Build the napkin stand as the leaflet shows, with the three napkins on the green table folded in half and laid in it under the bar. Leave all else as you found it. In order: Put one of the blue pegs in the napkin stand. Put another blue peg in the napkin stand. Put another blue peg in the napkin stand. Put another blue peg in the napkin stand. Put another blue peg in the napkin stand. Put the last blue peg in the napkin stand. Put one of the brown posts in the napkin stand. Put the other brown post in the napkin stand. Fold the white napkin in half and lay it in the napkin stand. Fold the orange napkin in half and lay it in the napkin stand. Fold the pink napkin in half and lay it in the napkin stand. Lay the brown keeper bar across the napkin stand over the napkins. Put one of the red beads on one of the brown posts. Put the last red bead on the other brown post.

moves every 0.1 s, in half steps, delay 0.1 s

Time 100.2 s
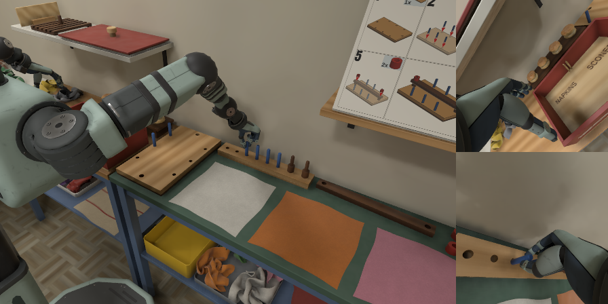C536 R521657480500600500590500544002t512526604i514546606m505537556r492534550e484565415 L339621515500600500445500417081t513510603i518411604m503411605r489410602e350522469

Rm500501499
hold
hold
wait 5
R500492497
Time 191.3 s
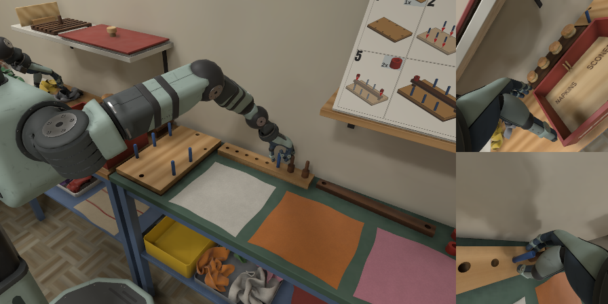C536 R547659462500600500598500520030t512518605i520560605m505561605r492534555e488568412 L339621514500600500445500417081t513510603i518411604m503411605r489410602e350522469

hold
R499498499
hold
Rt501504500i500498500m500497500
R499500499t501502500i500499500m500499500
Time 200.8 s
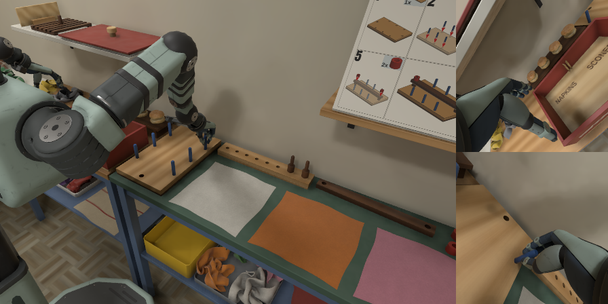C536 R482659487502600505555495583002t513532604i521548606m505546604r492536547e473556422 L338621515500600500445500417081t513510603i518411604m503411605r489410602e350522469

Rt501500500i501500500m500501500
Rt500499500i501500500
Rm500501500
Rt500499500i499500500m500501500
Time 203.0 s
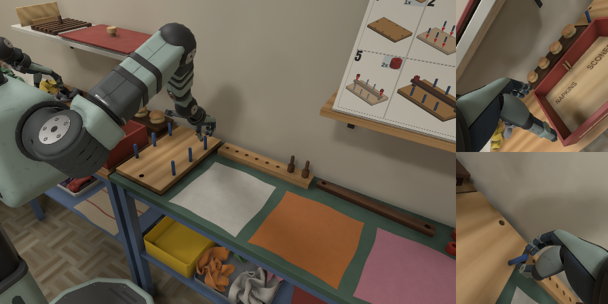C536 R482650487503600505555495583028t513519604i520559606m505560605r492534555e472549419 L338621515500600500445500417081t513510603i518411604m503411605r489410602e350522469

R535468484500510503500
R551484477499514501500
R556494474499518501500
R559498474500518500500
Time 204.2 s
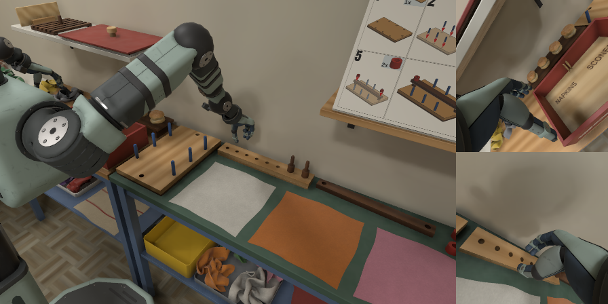C536 R518646473501600502582498557028t513519604i520559606m505560605r492534555e483549408 L339621515500600500445500417081t513510603i518411604m503411605r489410602e350522469

R558498473500518500500
R556498474499518501500
R559498474497518500500
R558500473499516499500
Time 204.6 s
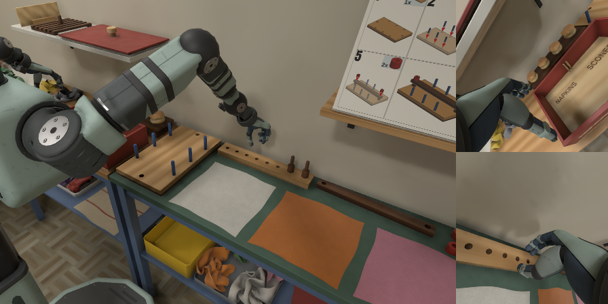C536 R531646467501600501589499545028t513519604i520559606m505560605r492534555e486551406 L339621514500600500445500417081t513510603i518411604m503411605r489410602e350522469

R556500474500516500500
R556498474499518501500
R558498473499518501500
R556498474500518500500
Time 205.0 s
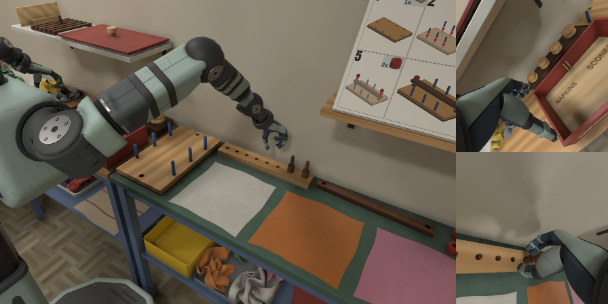C536 R544646462500600500594500533028t513519604i520559606m505560605r492534555e489555406 L339621515500600500445500417081t513510603i518411604m503411605r489410602e350522469

R556498474500518500500
R552506476500516500500
R544520479500514500500
R528532486500508500500
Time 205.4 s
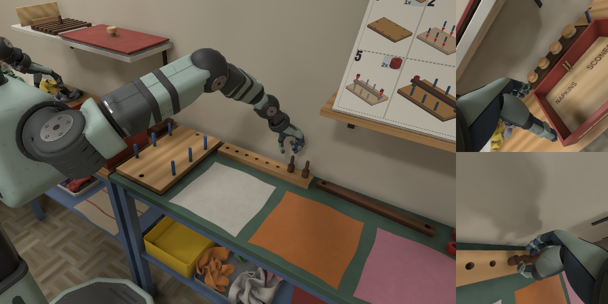C536 R555648457500600500598500521028t513519604i520559606m505560605r492534555e491562406 L339621514500600500445500417081t513510603i518411604m503411605r489410602e350522469

R510540493
R500538497
R499530499
R497522500
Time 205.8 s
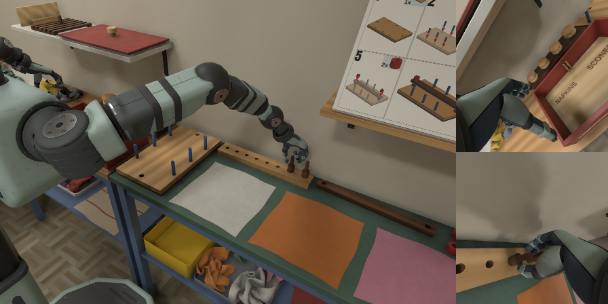C536 R557656456500600500598500521028t513519604i520559606m505560605r492534555e491569408 L339621515500600500445500417081t513510603i518411604m503411605r489410602e350522469

R499512499
R499504499
hold
R497500497
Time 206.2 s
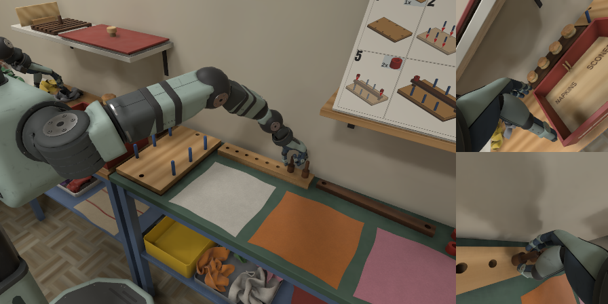C536 R557658457500600500598500521028t513519604i520559606m505560605r492534555e491571408 L339621514500600500445500417081t513510603i518411604m503411605r489410602e350522469

hold
R500498497500502500500i500499500m501499500
Rt500504500i500495500m501496500
Rt500505500i500494500m500495500
Ri500494500m500495500
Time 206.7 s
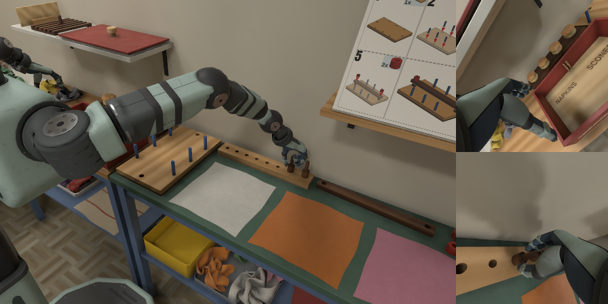C536 R557658456500600500598500520021t513522604i520555606m506557605r492534555e491571408 L339621515500600500445500417081t513510603i518411604m503411605r489410602e350522469

R497498497t500504500i500494500m500495500
Rt500504500i500494500m500495500
Ri500494500m500495500
Rt500504500i500493500m500494500
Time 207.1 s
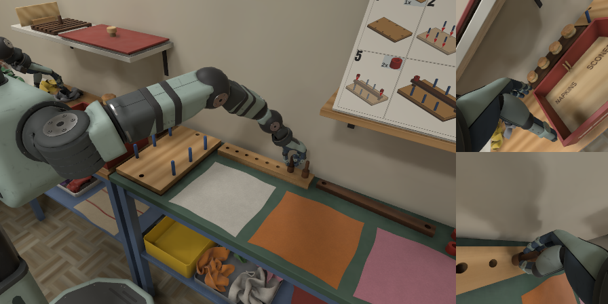C536 R557658456500600500598500520011t513526604i520549606m505551606r492534555e491571408 L339621514500600500445500417081t513510603i518411604m503411605r489410602e350522469

Rt500504500i500493500m500494500
Rt500499500i500498499m500494500
Rt500502500i499497499m500498500
Rt501509497i498494498m500498498r500500499
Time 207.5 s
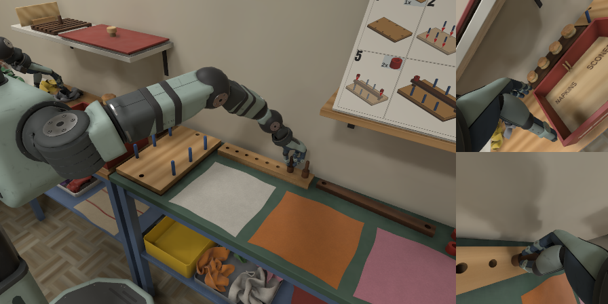C536 R557658456500600500598500520006t512525605i520544606m505545606r492534555e491571408 L339621514500600500445500417081t513510603i518411604m503411605r489410602e350522469

Rt502518494i498493497m499496497r500500497
Rt503521492i498492496m499494496
hold
Rt504513496i499494498m500497498r500500498
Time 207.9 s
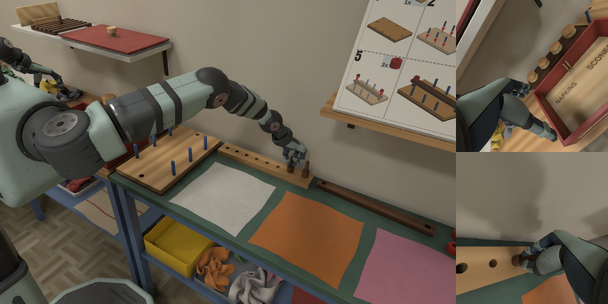C536 R557658456500600500598500520003t511528604i520543606m505544605r492534552e491571408 L339621515500600500445500417081t513510603i518411604m503411605r489410602e350522469

Rr500500498
Rr500500498
Ri498495498r500500498
hold
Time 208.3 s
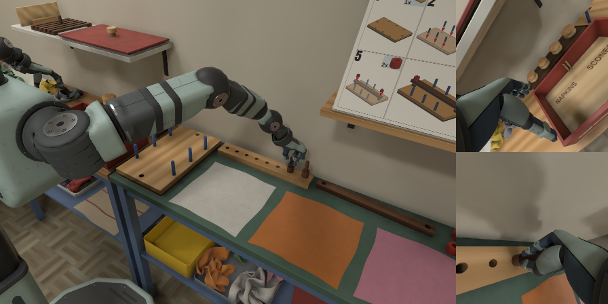C536 R557658456500600500598500520003t511528604i521543606m505545605r492534550e491571408 L339621514500600500445500417081t513510603i518411604m503411605r489410602e350522469

R499494499r500501498
R499488499
R499480499
R497472497t504513496r500501499
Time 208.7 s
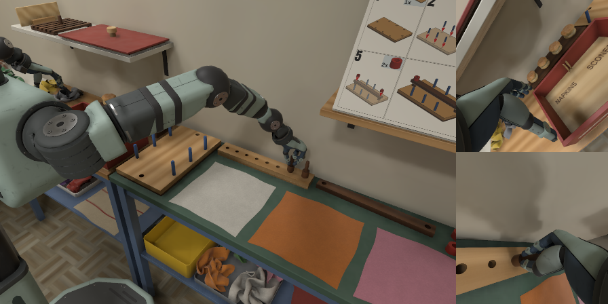C536 R557656456500600500598500520003t511528604i520543606m505545605r492535548e491569408 L339621515500600500445500417081t513510603i518411604m503411605r489410602e350522469

R496464499
R494456500500498500500
R482456507500496500500
R463466517500492500500
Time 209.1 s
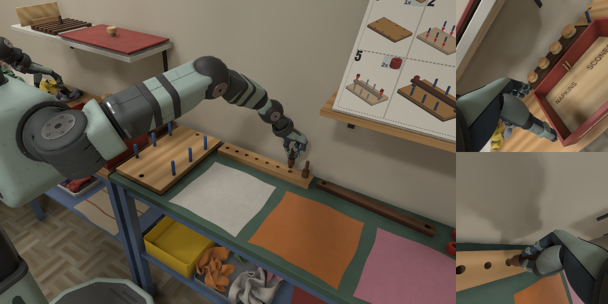C536 R555648457500600500598500521003t511528604i520543606m505545604r492536548e490562407 L339621514500600500445500417081t513510603i518411604m503411605r489410602e350522469

R446480526500488500500
R438490529500488500500e489480506
R435496532500486500500
R435498532500486500500
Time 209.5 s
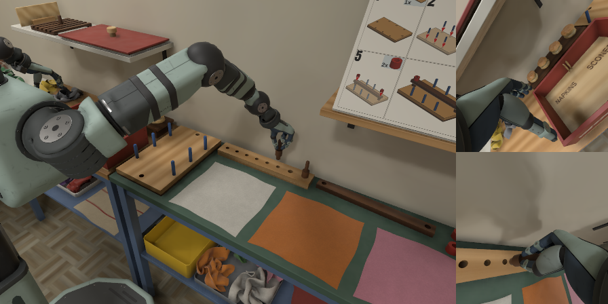C536 R542645464500600500595500531003t512528604i520543606m505545604r492536548e488556407 L339621515500600500445500417081t513510603i518411604m503411605r489410602e350522469

R435498532500486500500
R435498532500486500500
R437500533500486500500
R437498533501486501500
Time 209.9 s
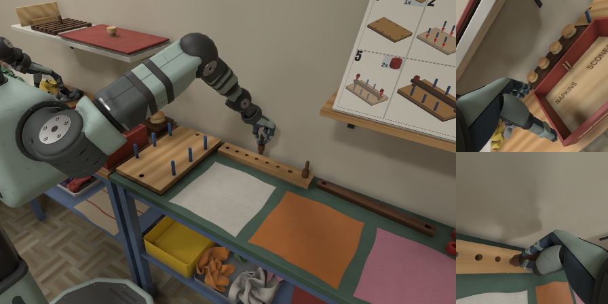C536 R528645471500600500591500541003t512528604i520543606m505545604r492536548e483553411 L339621515500600500445500417081t513510603i518411604m503411605r489410602e350522469

R437498533501486501500t505514496m500497499r500500499
R437500536500486500500
R438500537500486500500
R439500536500486500500
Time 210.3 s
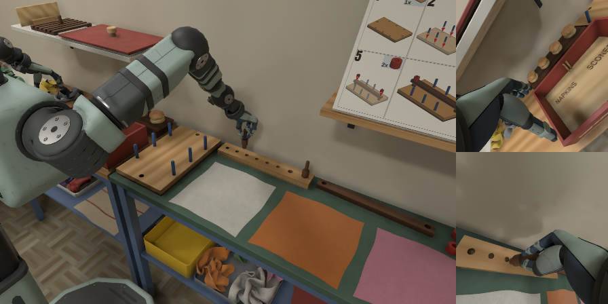C536 R514645480500600500586500550003t512528604i520543606m505545605r492536547e478551415 L339621515500600500445500417081t513510603i518411604m503411605r489410602e350522469

R441500537500486500500
R442500539500486500500
R441498540500486500500
R441498540500486500500
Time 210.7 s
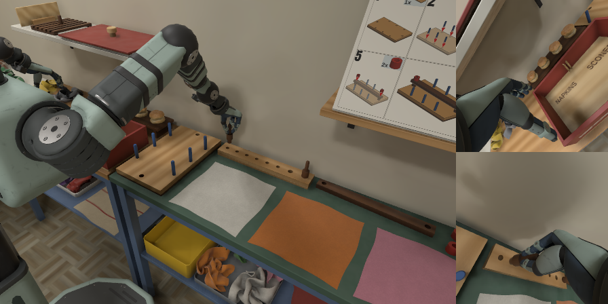C536 R501646489500600500581500559003t512528605i520543606m505545605r492536547e472552421 L339621515500600500445500417081t513510603i518411604m503411605r489410602e350522469

R441500540501486501500
R444500540501486501500
R444500540500486500500
R441500540500486500500
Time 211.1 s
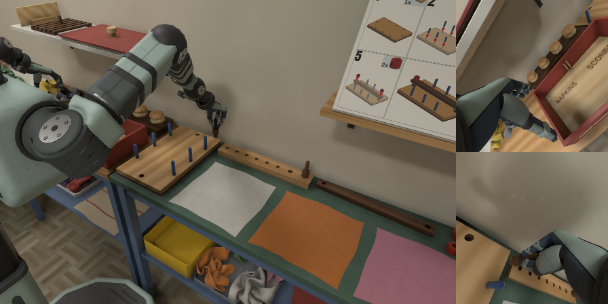C536 R488646498500600500574500568003t512528605i520543606m505545605r492536547e465554426 L338621515500600500445500417081t513510603i518411604m503411605r489410602e350522469

R444500537501488499500
R451500533501488499500
R459500530501490501500
R465502527501494501500
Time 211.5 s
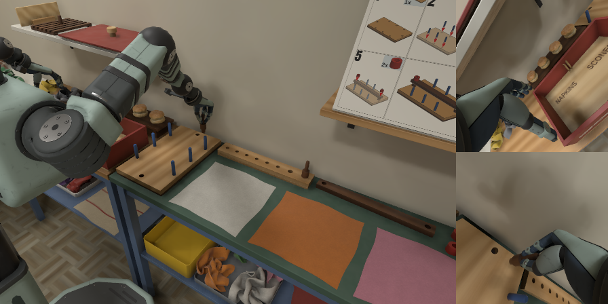C536 R477646507500600500567500574003t512528604i520543606m505545605r492536547e458556431 L338621515500600500445500417081t513510603i518411604m503411605r489410602e350522469

R472504523500496500500
R480504520
R487504513
R492502506
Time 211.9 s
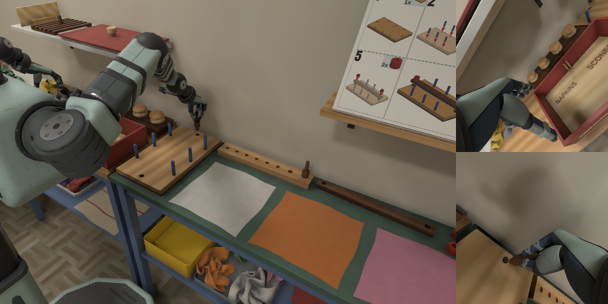C536 R472648512500600500566500575003t513528604i520544606m505545605r492536547e454560433 L338621515500600500445500417081t513510603i518411604m503411605r489410602e350522469

R496500501
hold
Ri498493497
hold
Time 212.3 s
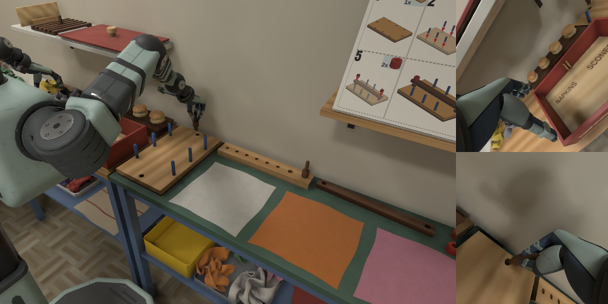C536 R471648512500600500566500575003t513528604i520544606m505545605r492536547e453561434 L338621515500600500445500417081t513510603i518411604m503411605r489410602e350522469

hold
R501500499
R503504500499500501500
R503508500
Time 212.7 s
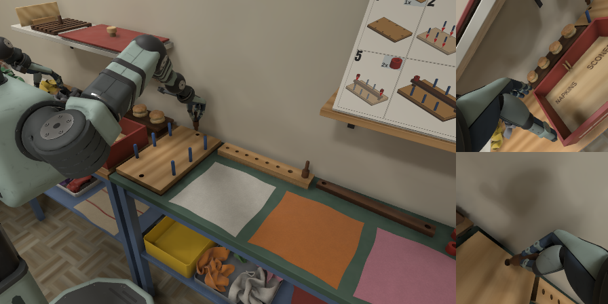C536 R472648513500600499566501575003t513528605i520543606m505545605r492536547e453562434 L338621515500600500445500417081t513510603i518411604m503411605r489410602e350522469

R501510499497500500500
R501508499
R503508500
R503508500499500501500
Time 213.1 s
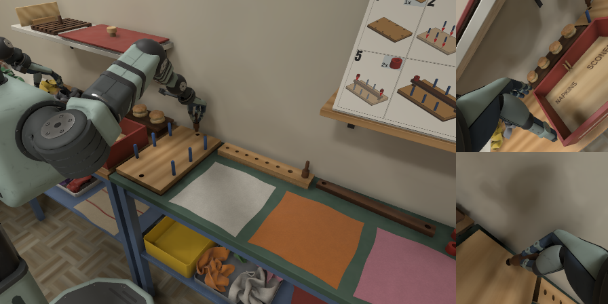C536 R472651513500600498566502575003t513528605i520543606m505545605r492536547e453564435 L338621515500600500445500417081t513510603i518411604m503411605r489410602e350522469

R501508499
R501508499
R503506497
R501506496
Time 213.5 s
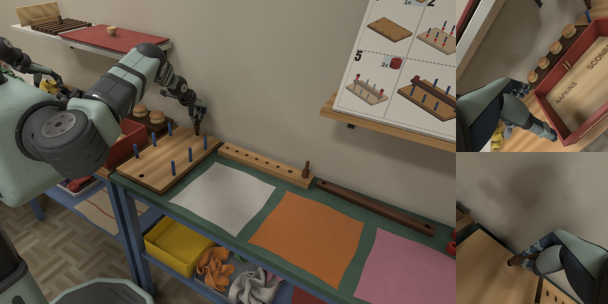C536 R472653514499600497566503575003t513528605i520543606m505545605r492536547e452566436 L338621515500600500445500417081t513510603i518411604m503411605r489410602e350522469

R501504496
R500504497
R500504497
R500502497
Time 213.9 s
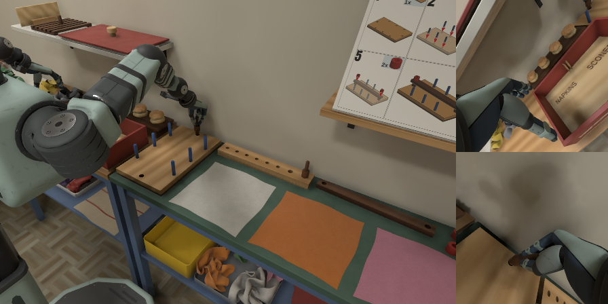C536 R472654513499600497566503575003t513528605i520543606m505545605r492536547e452567436 L338621515500600500445500417081t513510603i518411604m503411605r489410602e350522469

R500502497
R500504497
R500506497499500499500
R500506497
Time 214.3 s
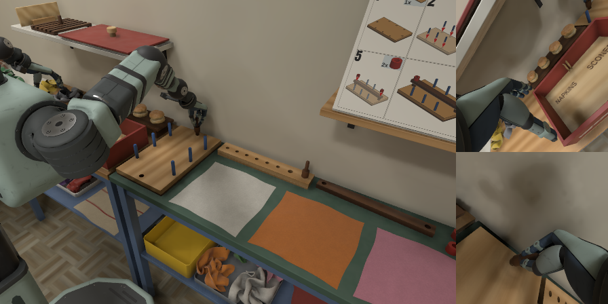C536 R472655514499600497566503575003t513528605i520543606m505545605r492536547e452569436 L338621515500600500445500417081t513510603i518411604m503411605r489410602e350522469

R501508496
R501508496
R500508497
R500506497
